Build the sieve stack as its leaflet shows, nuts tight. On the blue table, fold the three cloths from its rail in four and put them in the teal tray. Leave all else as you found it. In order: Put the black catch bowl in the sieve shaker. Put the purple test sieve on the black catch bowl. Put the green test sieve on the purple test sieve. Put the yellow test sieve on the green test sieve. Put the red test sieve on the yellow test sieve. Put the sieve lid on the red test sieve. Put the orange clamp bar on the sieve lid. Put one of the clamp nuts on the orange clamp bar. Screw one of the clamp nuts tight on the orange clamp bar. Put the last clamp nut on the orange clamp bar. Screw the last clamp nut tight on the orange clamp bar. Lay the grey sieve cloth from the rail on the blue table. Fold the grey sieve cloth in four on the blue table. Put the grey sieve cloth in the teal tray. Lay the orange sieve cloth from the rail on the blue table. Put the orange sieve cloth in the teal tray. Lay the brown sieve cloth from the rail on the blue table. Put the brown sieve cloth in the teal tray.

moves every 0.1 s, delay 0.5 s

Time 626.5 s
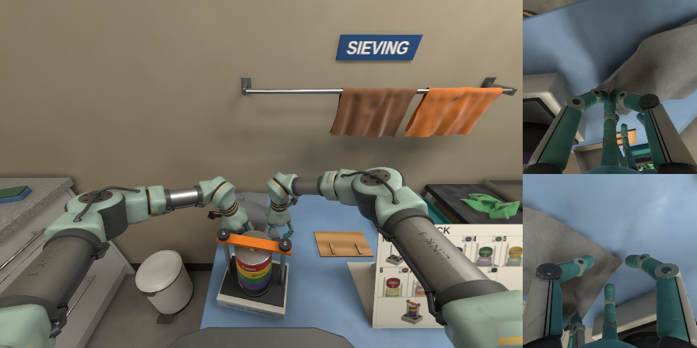C537 R516658365499600500522500402054t500465646i531517647m470517647e562567321 L484654360525597505472502596000t500510646i505496645m495497644e416576315 E500536

R497505495500502500500
R498503496
R499501497500501500500
hold
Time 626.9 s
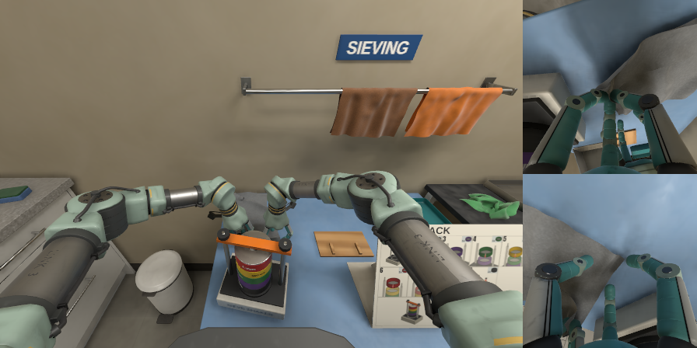C537 R514661363500600499518499402056t500464646i531518647m469518647e560570321 L484654360525597505472502596000t500510646i505496645m495497644e416576315 E500536

hold
hold
hold
hold
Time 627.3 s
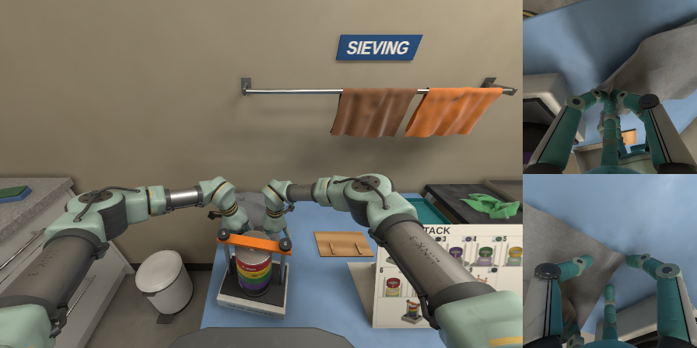C537 R513663362500600498516498401057t500463646i531518647m468518647e559571321 L484654360525597505472502596000t500510646i505496645m495497644e417576315 E500536

hold
hold
R501499499
R501502499
R501504498
R500505498
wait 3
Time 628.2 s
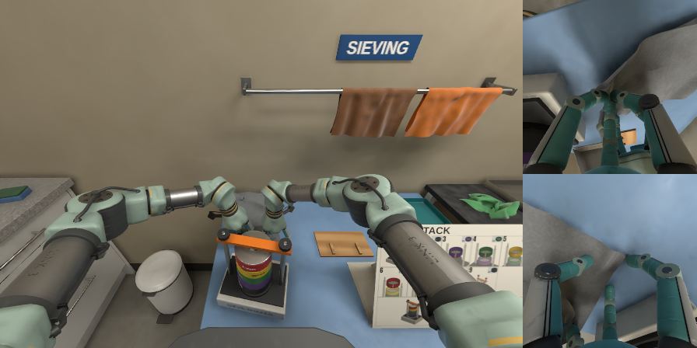C537 R513663362500600498516498401057t500463646i531518647m468518647e559571321 L484654360525597505472502596000t500510646i505496645m495497644e417576315 E500536

Ri501501500
R501502497i499500500m501500500
Rt500505499i492495498m508495498
Rt500511497i484491495m516491495
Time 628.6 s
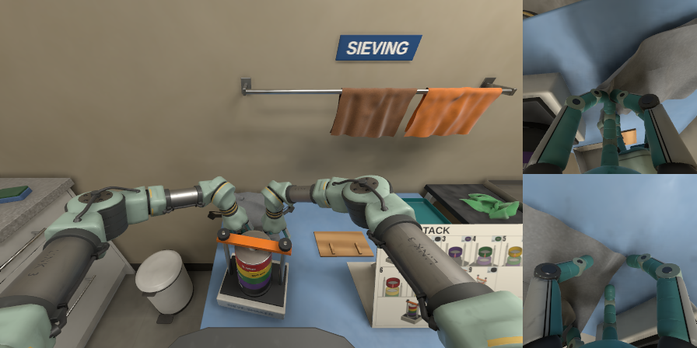C537 R512664363500600499515499401056t500464646i531518647m468518647e559572321 L484654361525597505472502596000t500510646i505496645m495497644e417576316 E500536

Rt500515496i481489493m520489493
Rt500513497i485491494m516491494
R500500497i492495498m508495498
R500500498t500502501i499500502m500500502
R500501498t500499503i503502504m496502504
R501502498t500497503i505503503m495503503
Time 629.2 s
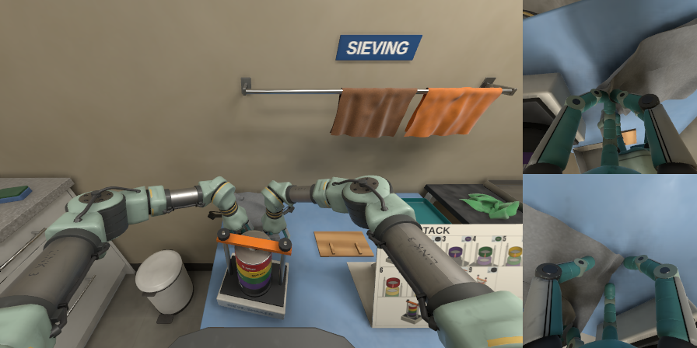C537 R513664363500600499516499401035t500472644i521512644m479512644e559572321 L484654360525597505472502596000t500510646i505496645m495497644e417576315 E500536

Rt500497503i504502503m496502503
hold
Rt500494503i504502502m495502502
R501503498t500490503i508505502m491505502
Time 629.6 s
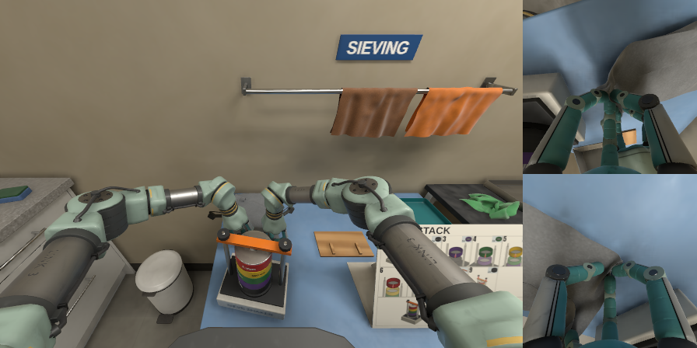C537 R512665362500600498516498401014t500482642i511507641m489507641e559572321 L484654360525597505472502596000t500510646i505496645m495497644e417576315 E500536

Rt500488503i510506502m489506503
R501502498t500488503i510506502m490506503
Rt500489503i509505502m491505502
Rt500490503i507504502m492505502
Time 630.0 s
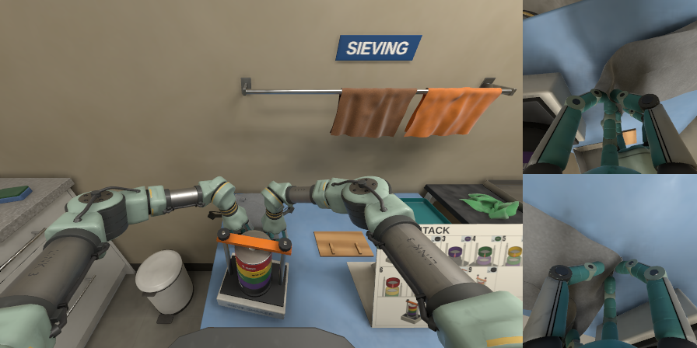C537 R512664363500600499516499401019t500482643i515509644m485508644e559572321 L484654361525597505472502596000t500510646i505496645m495497644e417576316 E500536

R501503498i506503501m493504502
R501502498t500495502i502501501m497502501
Rt500504499i492495497m507496498
Rt500510497i484491494m515491495
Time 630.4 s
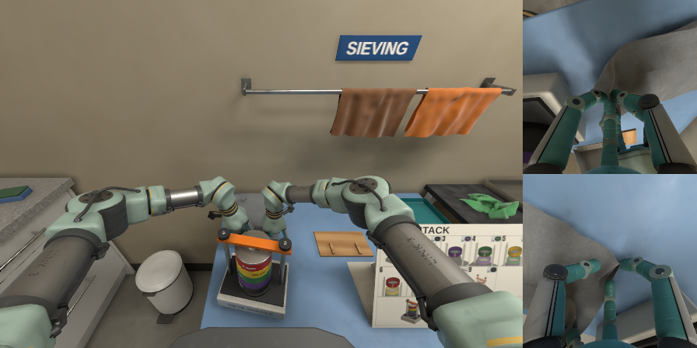C537 R512664363500600498516498401037t500474645i524514646m477513645e559572321 L484654361525597505472502596000t500510646i505496645m495497644e417576316 E500536

Rt500514495i480489491m519489492
R501501497t500511496m515491493
R501500497t500508498i491495497m509495496
R501500497i496498500m504498500
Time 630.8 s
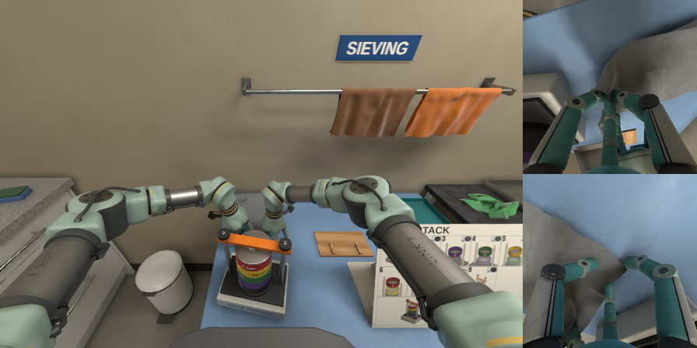C537 R512664363500600499516499401042t500472646i526515646m475515646e559572321 L484654361525597505472502596000t500510646i505496645m495497644e417576316 E500536

R501500498t500500502i501500503m499501503
R501502498t500498503i503502503m497502503
Rt500497503i504502504m496502503
Rt500496503i504502503m496502503
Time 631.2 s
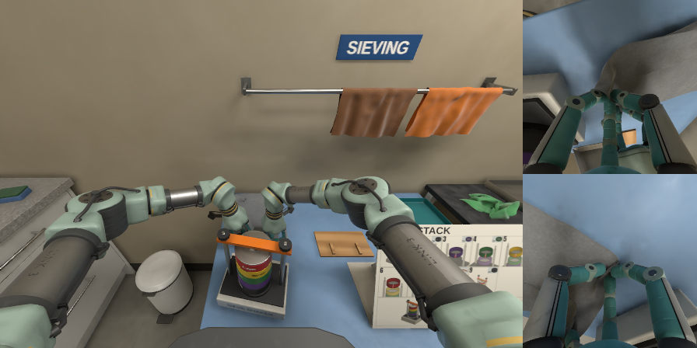C537 R512665362500600498516498401005t500486641i508504639m492504639e559572321 L484654360525597505472502596000t500510646i505496645m495497644e417576315 E500536

Ri503502503
Rt500495503i504502502m497502502
R501502498t500494503i505503502m496503502
Rt500492504i508505503m493504503
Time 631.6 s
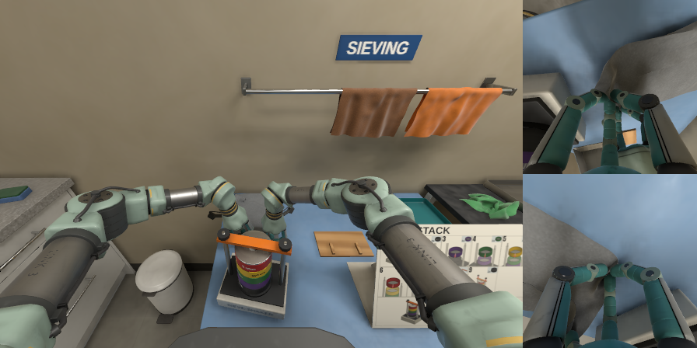C537 R512665363500600498516498401007t500488642i509505642m490506643e559572321 L484654361525597505472502596000t500510646i505496645m495497644e417576315 E500536

Rt500490504i509505503m492505503
R501502498t500490504i508505503m492504503
Rt500490504i507504503m493504503
R501502498t500494503i504502502m497502502
Rt500502500i495497499m506496498
Rt500509497i487492494m514492493
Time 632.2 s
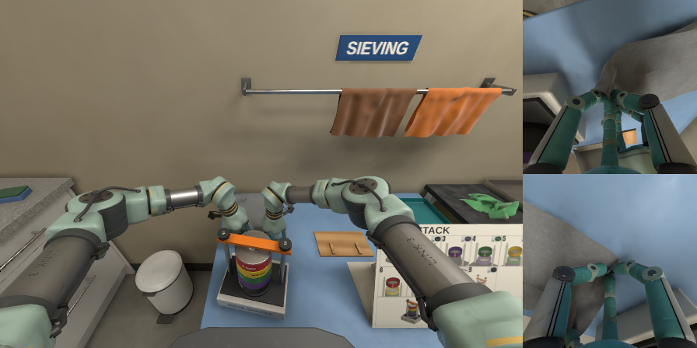C537 R512664363500600498516498401016t500485644i514508644m486508645e559572321 L484654361525597505472502596000t500510646i505496645m495497644e417576316 E500536

Rt500512495i483490491m518490490
R501501497t500510496i486492493
hold
R501500498m509495495
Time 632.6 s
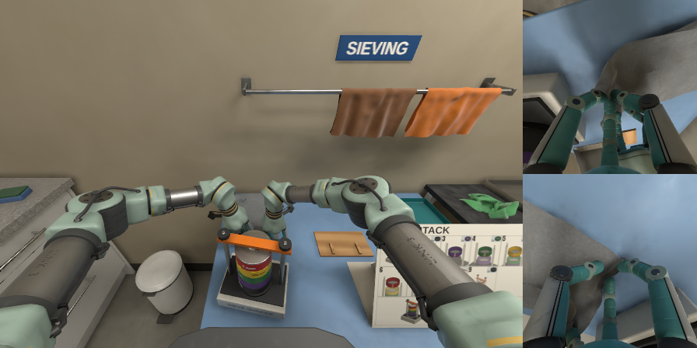C537 R512664363500600498516498401022t500482645i517510645m483510646e559572321 L484654361525597505472502596000t500510646i505496645m495497644e417576316 E500536

R501501498i492497496m509495496
R501502498t500504499i494498497m507496497
R501502498t500502500i496499499m505497499
Rt500501501i498500500m503499500
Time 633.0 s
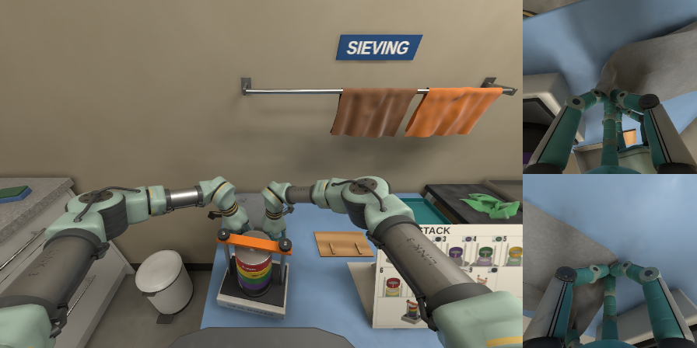C537 R512664362500600498516498401002t500490642i508503642m493504641e559572321 L484654360525597505472502596000t500510646i505496645m495497644e417576315 E500536

Rt500499501i499501501m500500501
Rt500501500i497500499m502498499
R501502498t500505498i491496496m508495496
Rt500507497i489495494m510494494
Rt500508496i488494493m511493493
Rt500509496i487494492m512493493
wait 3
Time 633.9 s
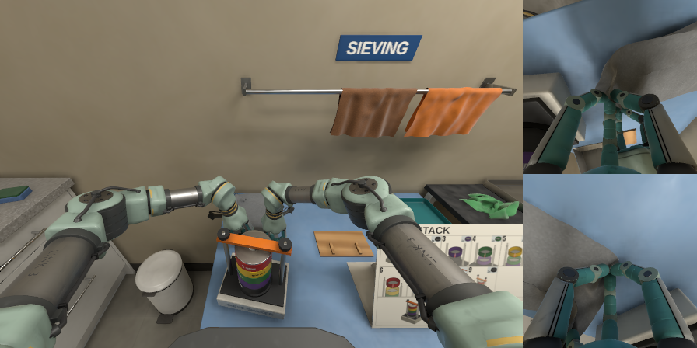C537 R512664363500600498516498401002t500491644i508504643m493505643e559572321 L484654361525597505472502596000t500510645i506496645m495497644e417576315 E500536

Rm512492492
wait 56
R501497498
R501494498
R501492498
R501490498t500509495
R501488498
R500487498
R500488499
R500489499
R501489499
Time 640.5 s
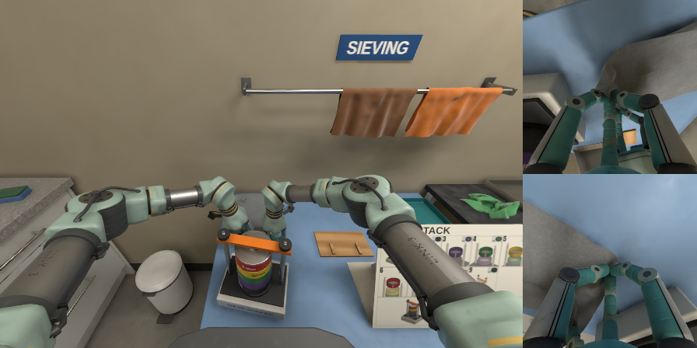C537 R513663362500600498516498401002t500491644i508504643m493505643e559571321 L484654360525597505472502596000t500510645i506496645m495497644e417576315 E500536

R501489499
R501491498
hold
hold
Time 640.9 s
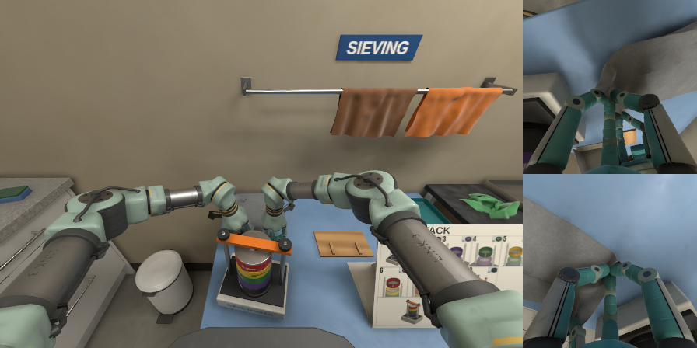C537 R512659362500600498516498401002t500491644i508504643m493505643e560568321 L484654360525597505472502596000t500510645i506496645m495497644e416576315 E500536

hold
R500499499
hold
hold
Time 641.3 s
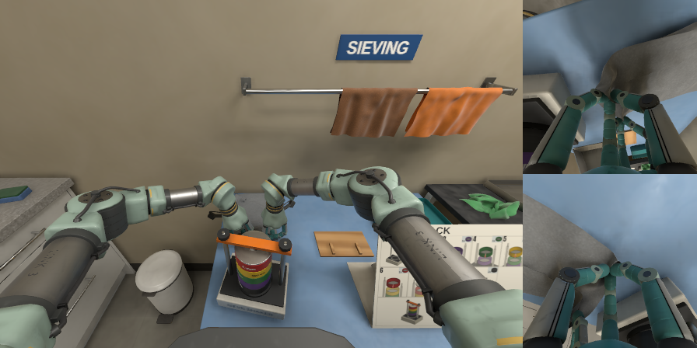C537 R513656362500600498516498401002t500491644i508504643m493505643e561566322 L484654360525597505472502596000t500510645i506496645m495497644e416576315 E500536

hold
hold
hold
hold
hold
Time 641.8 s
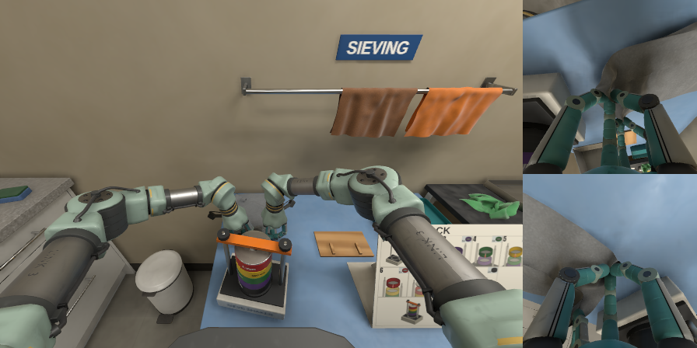C537 R512656362500600498516498401002t500491644i508504643m493505643e561566322 L484654360525597505472502596000t500510645i506496645m495497644e417576315 E500536

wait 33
R502496499500501501500 L499496499500498500500
R502493501500503501500 L497493501499496499500
R504488502501504502500 L495488503498493498500
R504485503501506502500 L493485504498491498500
R505480504501507503500 L491480506498488498500
R504477505500508504500 L491477508497486497500
R505474505500509505500 L490474510496484497500
R505474504500510505500 L491474511496484496500
R504472503501510505500 L492472512496484496500
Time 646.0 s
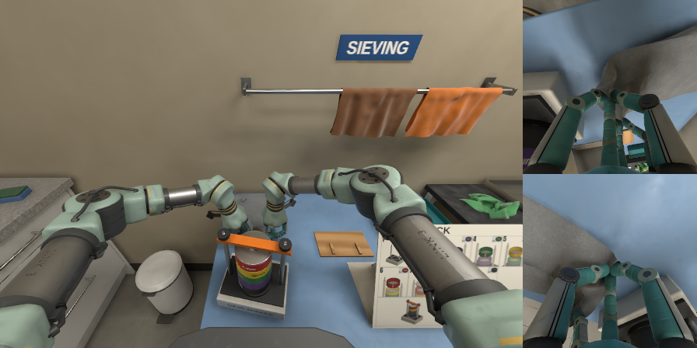C537 R513654363499600498512498401002t500491644i508504643m493505643e563564322 L483651361527596505467504594000t500510645i506496645m495497644e415575315 E500536

R503472501501510504500 L493472513497484496500
R502471500500511504500 L493470514498484496500
R501470499500513504500 L494470514500485495500
R500469498499514504500 L494467517501486494500
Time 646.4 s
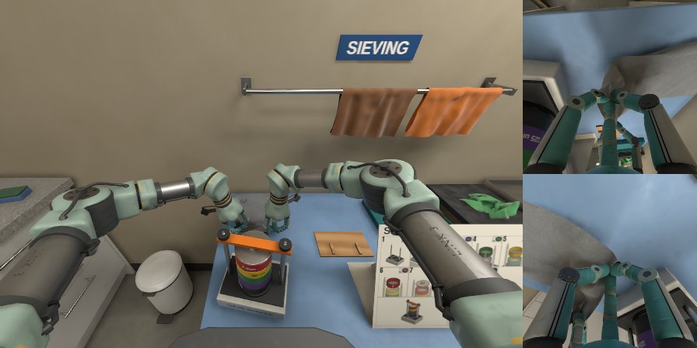C537 R514647365494600499502499400002t500491644i508504643m493505643e568560321 L480644365529596506451509587000t500510645i505496645m495497644e412571314 E500536

R500468497499515504500 L495466519502486493500
R499467497499515504500 L495466520502485493500
R499466497499515504500 L496466521502485494500
R499467497500514504500 L497465521502485494500
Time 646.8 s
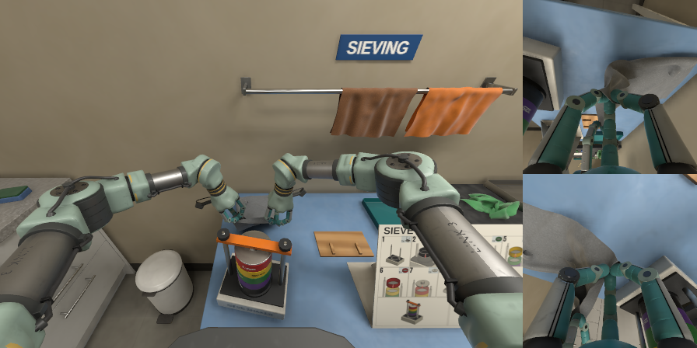C537 R515637366489599501490500401002t500491644i508504643m493505643e572555320 L477635370532594509436515576000t500510645i505496645m495497644e410568314 E500536

R499467497500515504500 L498465521502485494500
R499468496499515504500 L499466520502485493500
R499468496499515504500 L499467519502486493500
R497469495497515503500 L501468518502488494500
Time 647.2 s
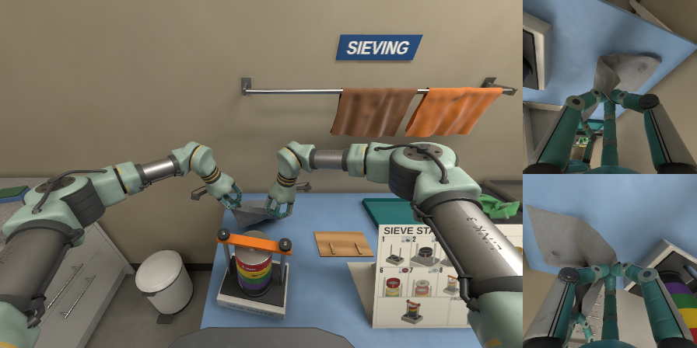C537 R515626366484599502472498404002t500491644i508504643m493505643e576549319 L476623377537591517425519564000t500510645i505496645m495497644e408564313 E500536

R496470495496516502500 L502469517502489495500
R495471494495516502500 L505469517502490496500
R495471494495516502500 L506469517503491496500
R494471492495516502500 L509469516503491496500
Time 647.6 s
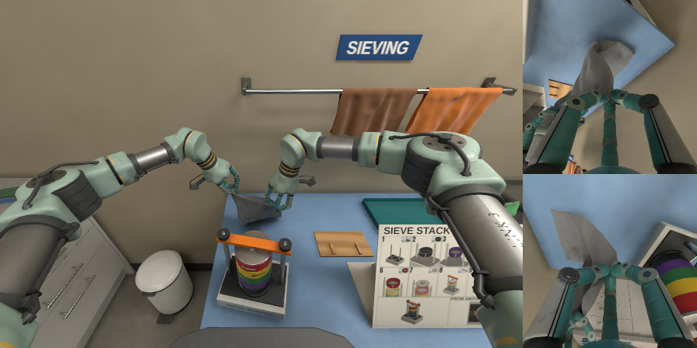C537 R514615365480598505456496411001t500491644i508504643m493505643e580544318 L475612385540588525417524550000t500510645i505496645m495497644e408560314 E500536

R493472492494517502500 L509470515503491496500
R491473491494517502500 L511471514503491495500
R490475491494517502500 L511473513503492495500
R490476492494516501500 L512475512503491495500
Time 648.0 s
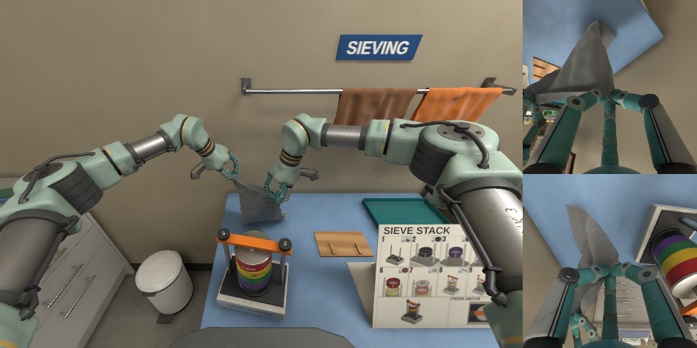C537 R512605364478598505440490421001t500491644i507504643m493505643e580538317 L476601392542585533412528539000t500510645i505496645m495497644e411556315 E500536

R490479493494516501500 L512477510502491496500
R489481493494517500500 L513480509502492496500
R488482494493518499500 L513481508501493497500
R486483494492519499500 L514483507501494497500
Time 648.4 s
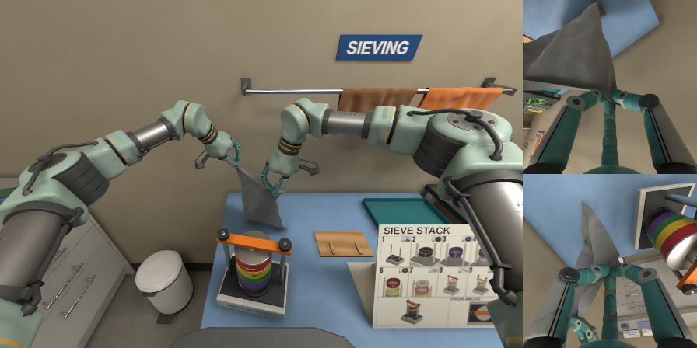C537 R510596362477597503425484436001t500491644i507504643m493505643e579534316 L479591398542581540410532530000t500510645i505496645m495497644e414553316 E500536

R485484495491519498500 L514483506501493497500
R484486494491519498500 L516485505501493497500
R484487495491519498500 L517486504501493497500
R485489495492517498500 L516488503501494497500
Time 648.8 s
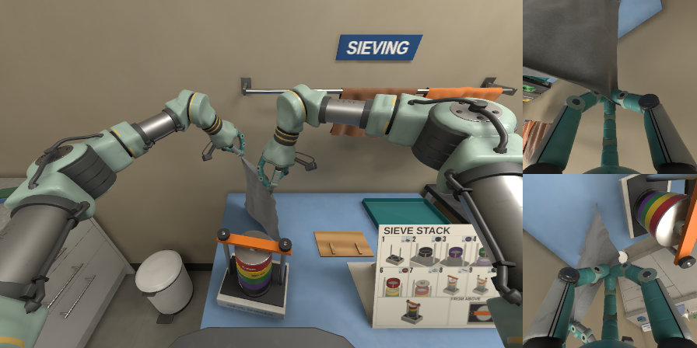C537 R506589359476597500414479453001t500491644i507504643m493505643e575530316 L483584402542578546409536522000t500510645i505496645m495497644e419550318 E500536

R487491496494515499500 L515491502501495497500
R490494496495511499500 L512493500
R492496497497508499500 L509495500500498499500
R496497498498505499500 L505496499
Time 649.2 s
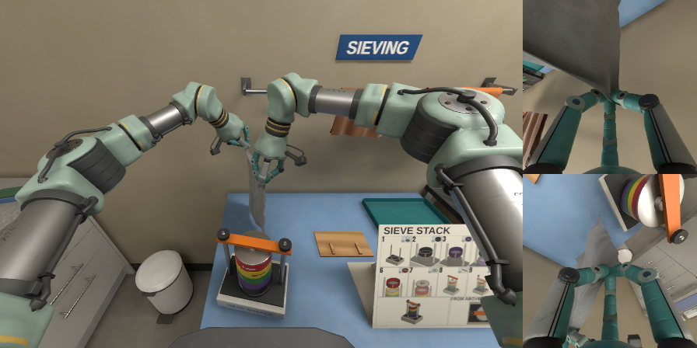C537 R500584358478597495405477476001t500491644i507504643m493505643e568527316 L488579405541576550409539515000t500510645i505496645m495497644e424547319 E500536

L502498499500499500500
hold
hold
hold
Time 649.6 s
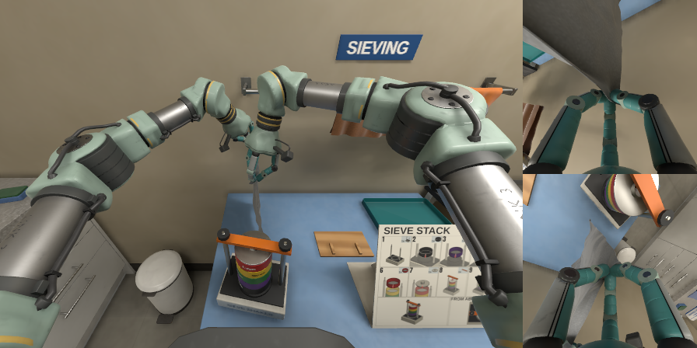C537 R496582357478597491403478495001t500491644i507504643m493505643e563526316 L493576406541575553410542511000t500510645i505496645m495497644e428546320 E500536

hold
hold
hold
hold
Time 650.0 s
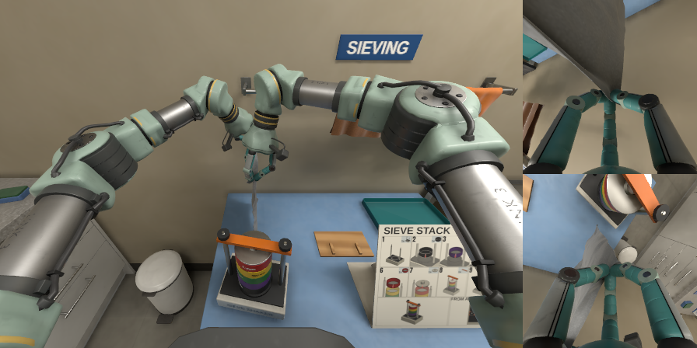C537 R495581357479597491402479498001t500491644i507504643m493505643e562526316 L494576407540575553410542510000t500510645i505496645m495497644e428546320 E500536

hold
hold
R501499498
hold
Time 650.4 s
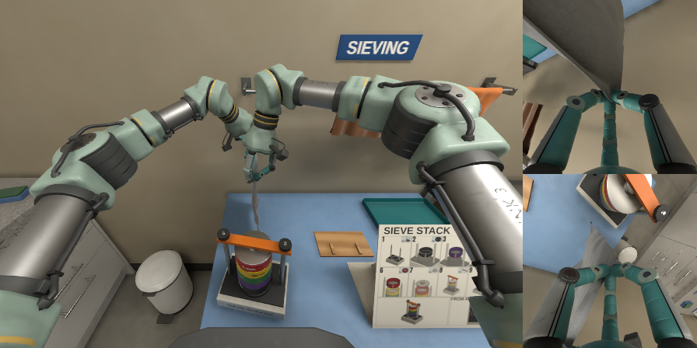C537 R495581357479597491402479498001t500491644i507504643m493505643e562526316 L493576407540575553410542510000t500510645i505496645m495497644e428546320 E500536

hold
hold
hold
hold
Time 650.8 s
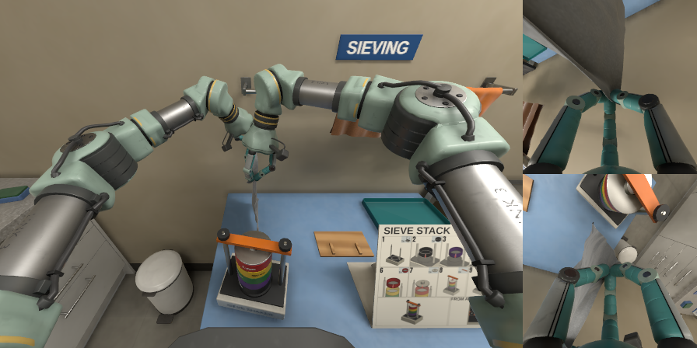C537 R495581357479597491402479498001t500491644i507504643m493505643e562526316 L493576407540575553410542510000t500510645i505496645m495497644e428546320 E500536

hold
hold
hold
hold
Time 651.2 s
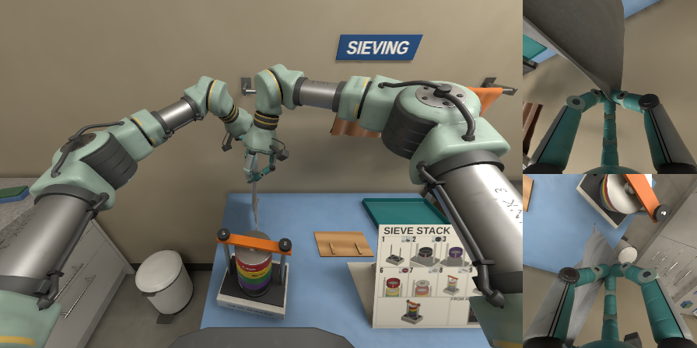C537 R495581357479597491402479498001t500491644i507504643m493505643e562526316 L493576407540575553410542510000t500510645i505496645m495497644e428546320 E500536

hold
hold
hold
hold
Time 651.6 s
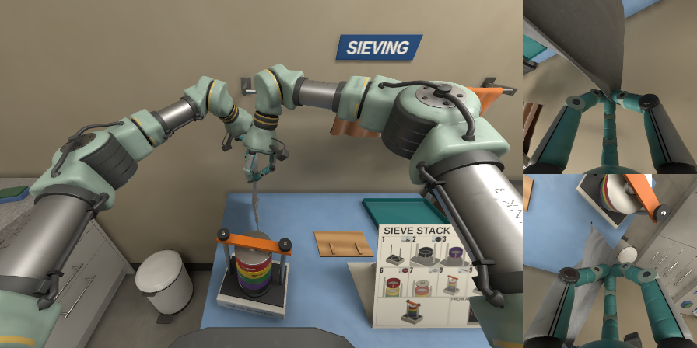C537 R495581357479597491402479498001t500491644i507504643m493505643e562526316 L493576407540575553410542510000t500510645i505496645m495497644e428546320 E500536

hold
hold
hold
Re496503500 L501498498e506501501
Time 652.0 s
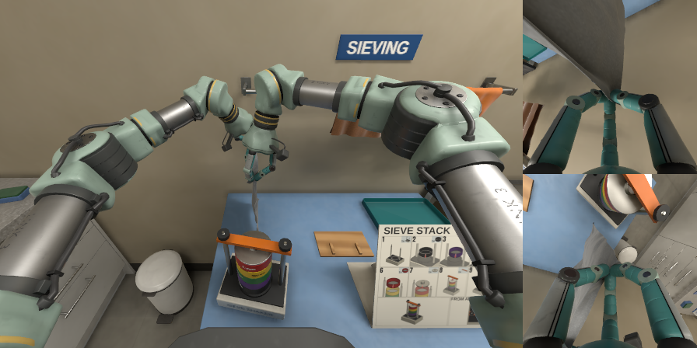C537 R495581357479597491402479498001t500491644i507504643m493505643e562526316 L493576407540575553410542510000t500510645i505496645m495497644e428546320 E500536

Re495505499 Le507503501
Re494508498 Le508505500
Re493510497 Le509508500
Re492512497 Le510509500
Re492512497 Le510510500
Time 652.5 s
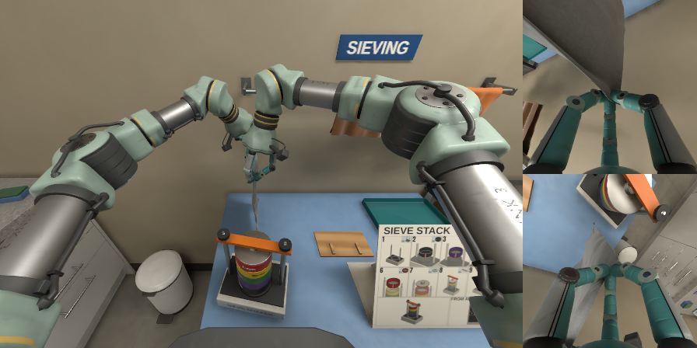C537 R495581357479597491402479498001t500491644i507504643m493505643e562526316 L493576407540575553410542510000t500510645i505496645m495497644e428546320 E500536

Re492511497 Le510509500
Re493509498 L500498498e509507500
Le507505500
hold
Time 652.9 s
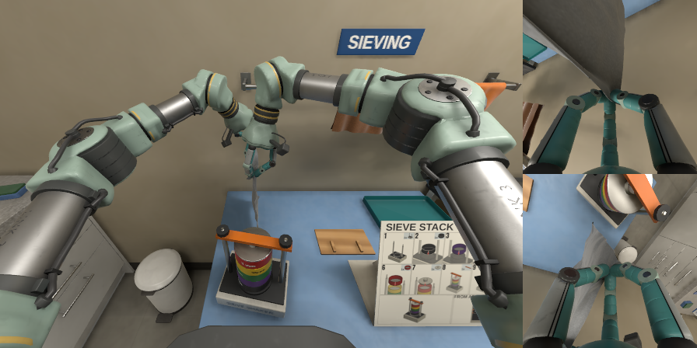C537 R495576357479597491402479498001t500491644i507504643m493505643e561523315 L494570407540575553410542510000t500510645i505496645m495497644e429542320 E500536

hold
hold
hold
hold
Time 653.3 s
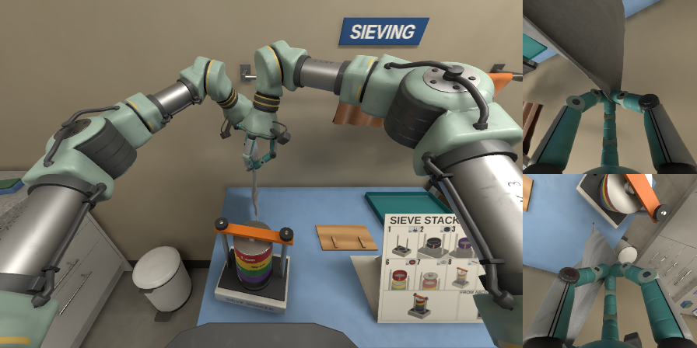C537 R495570357479597491402479498001t500491644i507504643m493505643e560520314 L494565407540575553410542510000t500510645i505496645m495497644e431539319 E500536

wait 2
R504500498 L504499498
R508501497 L508500498
R513502498 L513501498
R517502498 L518502498
R522502498 L522502498
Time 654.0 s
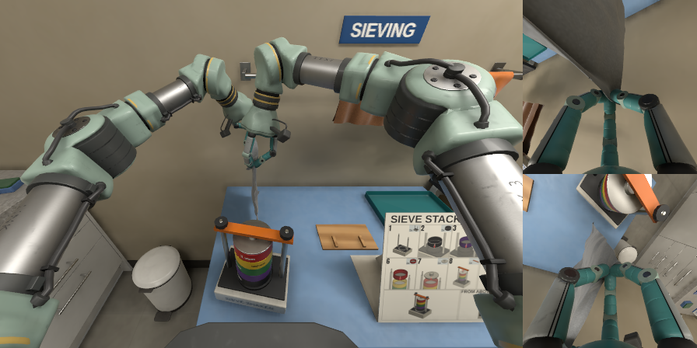C537 R495570357479597491402479498001t500491644i507504643m493505643e559519314 L494564407540575553410542510000t500510645i505496645m495497644e431539319 E500536

R525503498 L527503498
R528503498 L529503498
R528504498 L530503498
R528504498 L529503498
